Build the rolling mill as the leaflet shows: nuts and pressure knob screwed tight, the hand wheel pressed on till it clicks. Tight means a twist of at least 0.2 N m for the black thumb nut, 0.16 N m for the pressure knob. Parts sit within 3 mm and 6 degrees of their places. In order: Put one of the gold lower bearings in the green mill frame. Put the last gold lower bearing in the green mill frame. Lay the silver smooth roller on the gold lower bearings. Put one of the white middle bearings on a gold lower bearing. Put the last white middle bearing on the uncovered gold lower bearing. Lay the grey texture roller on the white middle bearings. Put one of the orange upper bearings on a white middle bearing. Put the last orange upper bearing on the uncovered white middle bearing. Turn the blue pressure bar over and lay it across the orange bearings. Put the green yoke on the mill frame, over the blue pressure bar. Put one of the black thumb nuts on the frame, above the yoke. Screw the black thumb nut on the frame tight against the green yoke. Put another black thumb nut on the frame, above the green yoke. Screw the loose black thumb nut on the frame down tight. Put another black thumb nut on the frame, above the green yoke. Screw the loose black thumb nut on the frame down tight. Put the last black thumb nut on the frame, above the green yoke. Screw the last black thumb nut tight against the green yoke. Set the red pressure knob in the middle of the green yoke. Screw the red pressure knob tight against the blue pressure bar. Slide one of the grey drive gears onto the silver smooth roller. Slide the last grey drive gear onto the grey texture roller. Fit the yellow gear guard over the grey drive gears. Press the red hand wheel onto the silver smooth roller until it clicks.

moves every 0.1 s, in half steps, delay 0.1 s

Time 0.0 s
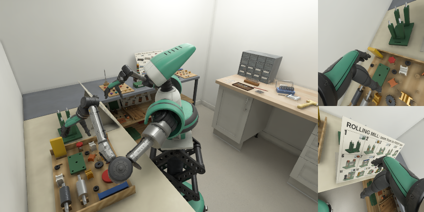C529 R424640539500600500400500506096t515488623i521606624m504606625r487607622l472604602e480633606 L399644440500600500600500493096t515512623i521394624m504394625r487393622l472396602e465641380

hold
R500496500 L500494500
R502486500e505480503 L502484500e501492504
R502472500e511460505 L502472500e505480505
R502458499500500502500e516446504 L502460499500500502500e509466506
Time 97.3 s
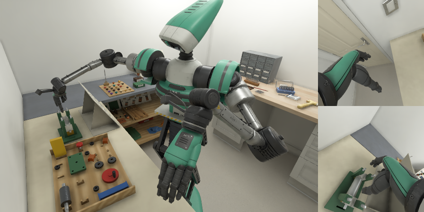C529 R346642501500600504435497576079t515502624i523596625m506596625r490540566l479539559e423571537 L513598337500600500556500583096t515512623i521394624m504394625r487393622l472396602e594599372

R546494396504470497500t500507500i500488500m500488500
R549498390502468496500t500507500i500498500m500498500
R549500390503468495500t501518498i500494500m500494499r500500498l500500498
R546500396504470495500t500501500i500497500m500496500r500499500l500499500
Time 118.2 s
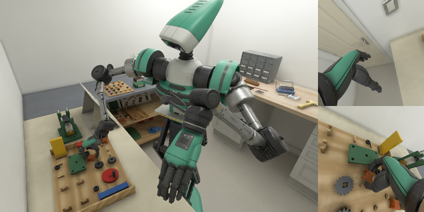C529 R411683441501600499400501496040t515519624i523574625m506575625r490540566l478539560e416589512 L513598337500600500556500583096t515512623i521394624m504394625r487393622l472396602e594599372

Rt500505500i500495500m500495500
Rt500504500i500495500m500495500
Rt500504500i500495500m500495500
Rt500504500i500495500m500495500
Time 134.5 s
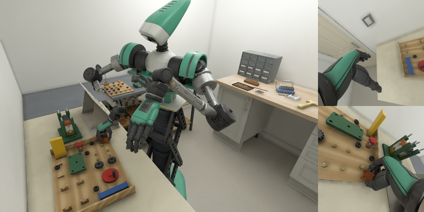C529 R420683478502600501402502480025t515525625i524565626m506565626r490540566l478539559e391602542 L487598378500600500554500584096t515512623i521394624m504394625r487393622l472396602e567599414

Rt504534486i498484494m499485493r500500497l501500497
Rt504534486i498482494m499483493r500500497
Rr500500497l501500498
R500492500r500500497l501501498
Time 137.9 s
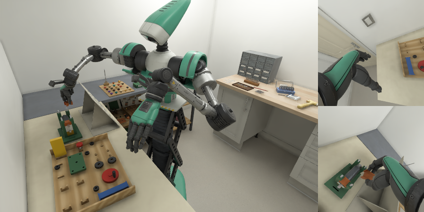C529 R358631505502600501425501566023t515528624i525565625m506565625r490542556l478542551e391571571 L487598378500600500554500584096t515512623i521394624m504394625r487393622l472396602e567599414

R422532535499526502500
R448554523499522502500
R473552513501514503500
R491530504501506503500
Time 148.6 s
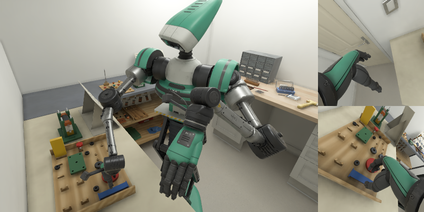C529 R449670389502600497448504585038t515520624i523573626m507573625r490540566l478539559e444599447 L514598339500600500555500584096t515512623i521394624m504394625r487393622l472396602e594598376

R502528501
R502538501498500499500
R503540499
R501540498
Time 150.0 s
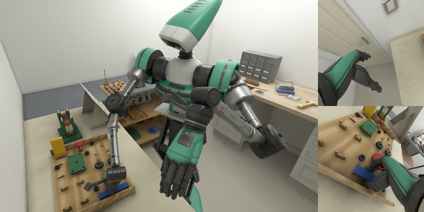C529 R449685389502600496448504585037t515521624i523573626m507573625r490540566l478539559e451604446 L514598339500600500555500584096t515512623i521394624m504394625r487393622l472396602e594599376

Rt500504500i500494500m500495500
Rt500499500i500493500m500495500
Ri500492499m500495500
Ri500491499m500494500
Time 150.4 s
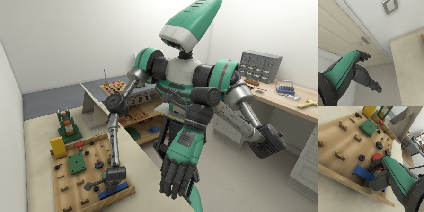C529 R449685389502600497448504585030t515523625i524570626m507566626r490540566l478539559e451604446 L514598340500600500555500584096t515512623i521394624m504394625r487393622l472396602e594598376

Ri500491499m500500499
Rt500501500i500498500m499498500
Rt501510498i499497498m499495498
Rt501517496i499493497m499492497r500500497l501500498
R503494499t502521494i498490496m500489495
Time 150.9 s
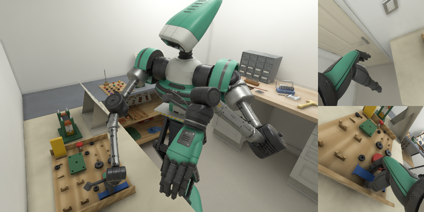C529 R449685389502600496448504585027t515522624i524564626m506564626r490540566l478539559e451604446 L514598340500600500555500584096t515512623i521394624m504394625r487393622l472396602e594598376

R503480499t502520495r500500497l501501497
R501456498r500500497
R498440499l500500498
R499454502m499490496r500500497l500500498e476478504
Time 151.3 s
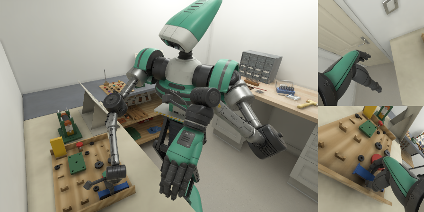C529 R449681389502600496448504585024t515524624i523563625m507563625r490540562l479540556e449603446 L514598339500600500555500584096t515512623i521394624m504394625r487393622l472396602e595599376

R499476502
R500492500i499491498r500501497l500501498
hold
Rt501520495r500501498l500501498
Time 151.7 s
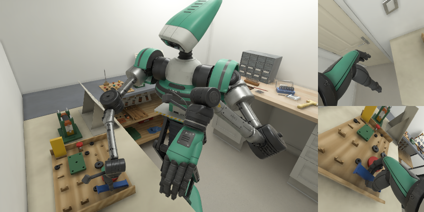C529 R449675389502600496448504585024t515524624i523563625m507563625r490540559l479540554e446600447 L514598339500600500555500584096t515512623i521394624m504394625r487393622l472396602e594599376

hold
R498490504500498500500
R489454513501488498500i499490497r500501499l500501499
R479416523504476497500
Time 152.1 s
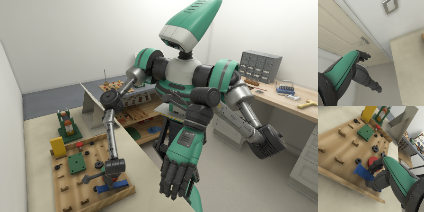C529 R449675389502600496448504585024t515524624i523563625m507563626r490541557l478541552e445600447 L514598339500600500555500584096t515512623i521394624m504394625r487393622l472396602e594599376

R471396530504470497500e431442535
R470394532504468496500r499501499e433416531
R470398534504468496500e440402530
R467408539506468496500t503518495i498485496m500494498r500501499e449400535
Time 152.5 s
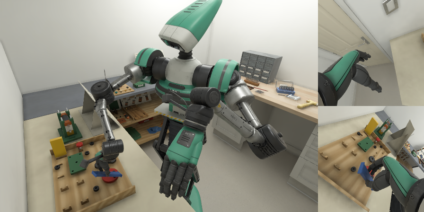C529 R444656395504600499432504573019t513527624i524565626m506557623r490542556l478542551e432589454 L514598339500600500555500584096t515512623i521394624m504394625r487393622l472396602e594599376

R459430546505468498500t502508498i499494499m500496500r500501500e455402545
R450450555505468498500i500496499e461406555 Le500498500
R440468566508468497500t499492505i501503503m500503504r500498510l501497509e463426569
R434482574508470497500t499494504i501501502m500501503e461458581
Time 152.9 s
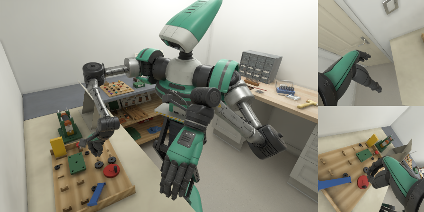C529 R435641404505600503417503556000t516543620i523553623m506551622r490543556l478542551e422569463 L514598339500600500555500584096t515512623i521394624m504394625r487393622l472396602e594599376

R428494580507470499500t499497503i501499502m500499502e462480597 Le500502500
R427498582504470500500t500504500i500496500m500497500e467486606
R429504583505468498500t500505500
R428494580504468500500t500505500m500499500
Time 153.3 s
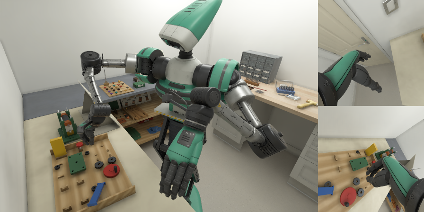C529 R421639421505599509407502536000t515538624i524553626m506551625r490541566l479539560e415562483 L514599340500600500555500584096t515512623i521394624m504394625r487393622l472396602e595599376

R427498582506470501500t500505498i499497499m500497499l500500499
R427502582506470501500t501513495i498493497m499493497r500500497l500500497
R427500582506468501500t502519492i497489496m499490495l501500497
R427500582506468501500r500500497
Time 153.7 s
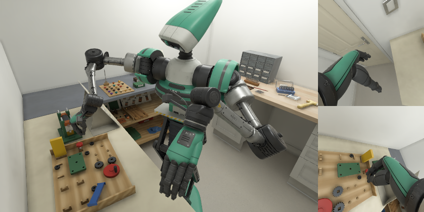C529 R406639438504599513401502514000t515542624i523550625m506550625r490541565l479539559e412564508 L514598339500600500555500584096t515512623i521394624m504394625r487393622l472396602e594599376

R429500583504470502500i498491496r500500497l501501497
R429500583504470502500
R427500582505468503500r500500497l500500498
R427500584505468503500r500501497l500500498
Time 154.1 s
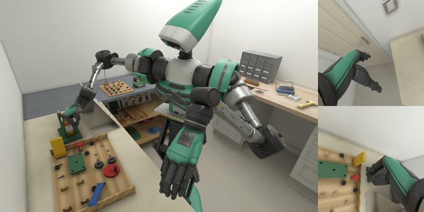C529 R390639455500599516400502491000t515544623i524549625m506549624r490541561l479540555e419572533 L514598339500600500555500584096t515512623i521394624m504394625r487393622l472396602e594599376

R429500583505468503500l500500498
R429500583504468504500r500501497l500501498
R422502588504468504500
R420502592504466502500r500501498l500501499
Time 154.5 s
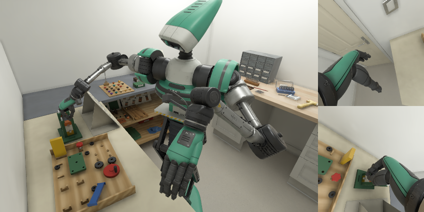C529 R375639471494598519405501468000t515544623i524549625m506549625r490541558l479540553e431578550 L514598339500600500555500584096t515512623i521394624m504394625r487393622l472396602e594599376

R426506586504468502500l500501499
R435510575503470504500r499501499l500501499e529506523
R443520565503474504500e516504513
R453524554503478504500e508502506
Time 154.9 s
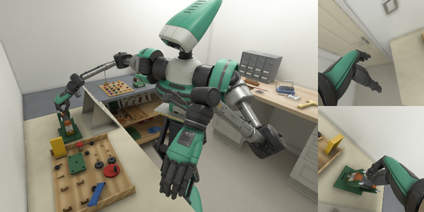C529 R359640489488597520415500447000t515544623i524549625m506549625r490542556l478541551e439579557 L514598340500600500555500584096t515512623i521394624m504394625r487393622l472396602e594599376

R472520533r500501500
R489508513499496502500
R500500500499498502500
hold
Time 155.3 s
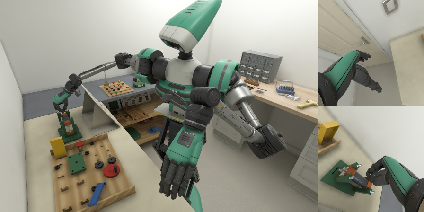C529 R352644496485597519421499439000t515544623i524549625m506549625r490543556l478542551e440579558 L514598339500600500555500584096t515512623i521394624m504394625r487393622l472396602e594599376

hold
hold
R523492467497504496500t502516493i497492497
R547484434495510493500t501506496i499500499m500501498r500499502l500499501
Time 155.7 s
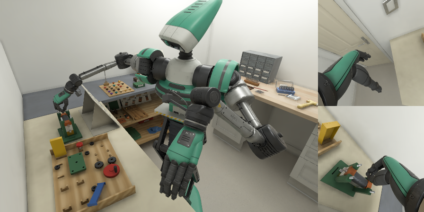C529 R352644496484597519421499438000t515544623i524549625m506549625r490543556l478542551e440579558 L514598339500600500555500584096t515512623i521394624m504394625r487393622l472396602e594599376

R560482412494512490500t500488500i501514501m501515500r500499503l501499503
R565488407494512490500t500475502i501525501m501524502r500498508l501498507e475498478
R570494401491512491500t500475502i500518500m500522501r500499505l501499504e472502475
R573496400489514490500i499514500m500514501
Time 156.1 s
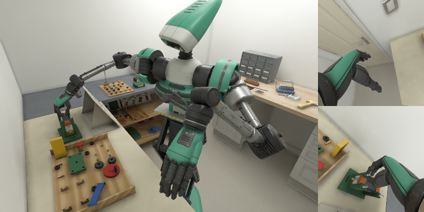C529 R364641480491598516417502445014t515534624i524562626m506563625r490542560l479540554e437578555 L514598339500600500555500584096t515512623i521394624m504394625r487393622l472396602e594599376

R572498402490514488500m500506500r500500502l500500502
R568500404492512489500i500504500
R566500408491512491500t500499500r500500502
R566500408491512491500l500500501
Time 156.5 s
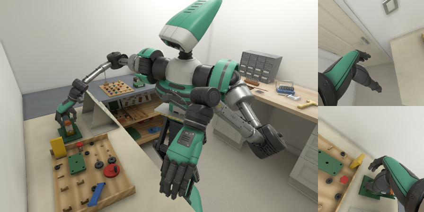C529 R379641460500600509412504453043t515518624i523576626m506576626r490541564l478540558e429576547 L514598340500600500555500584096t515512623i521394624m504394625r487393622l472396602e594599376

R567500406491512491500r500499501
R567500406491512491500
R568498409491514491500r500499501l501500501
R568498409489514490500e463474412
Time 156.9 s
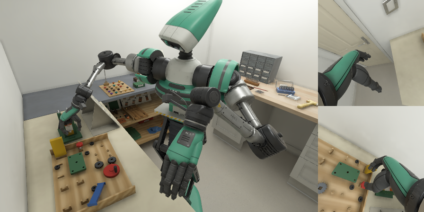C529 R394641441506600503408507460044t515517624i524576626m506577626r490540565l478539559e419572533 L514598339500600500555500584096t515512623i521394624m504394625r487393622l472396602e594599376

R566498408488512492500e472474408
R566498408489512495500e479476400
R568502409490512493500e485484396
R566500408488512492500e493486398
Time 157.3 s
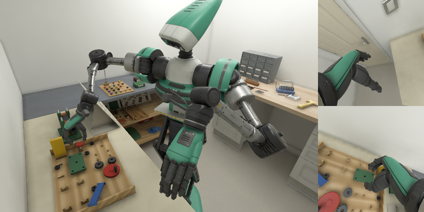C529 R408641422512599495405510469044t515517624i524576626m506577626r490540566l479539560e413567513 L514598339500600500555500584096t515512623i521394624m504394625r487393622l472396602e595598376

R565502410488512492500
R564510413489512495500
R559526422489512495500
R553544430487512494500
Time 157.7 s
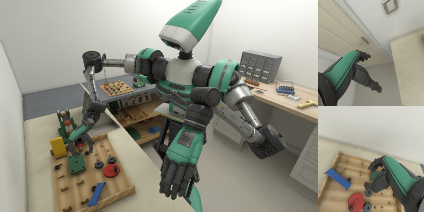C529 R422642402516598487404513477044t515517624i524576626m506577626r490540566l479539560e412565492 L514598339500600500555500584096t515512623i521394624m504394625r487393622l472396602e594599376

R545566442487512494500e517534430
R539582450487512494500e521538432
R533592456487512494500
R528596462489512495500
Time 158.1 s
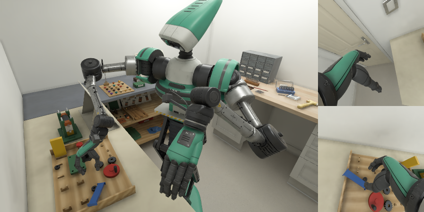C529 R432655389519596478402516484044t515517624i524576626m506577626r490540566l479539560e416571476 L514597339500600500555500584096t515512623i521394624m504394625r487393622l472396602e595598376

R517556475492508498500
R506522492
hold
hold
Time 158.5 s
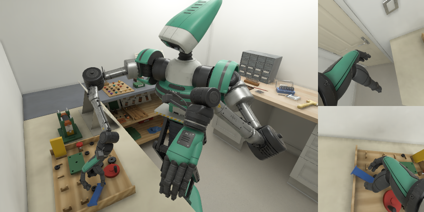C529 R437668383520594472402517489044t515517624i524576626m506577626r490540566l479539560e420580469 L514598339500600500555500584096t515512623i521394624m504394625r487393622l472396602e594599375

hold
hold
R497500501
hold
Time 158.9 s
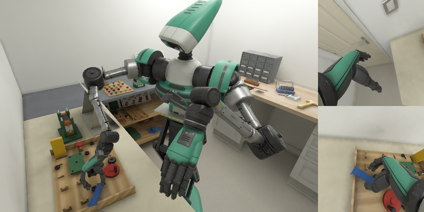C529 R436668383520594472402517489044t515517624i524576626m506577626r490540566l479539560e420580469 L514598339500600500555500584096t515512623i521394624m504394625r487393622l472396602e594599375

hold
hold
R497518501502502501500
R495536502504504504500
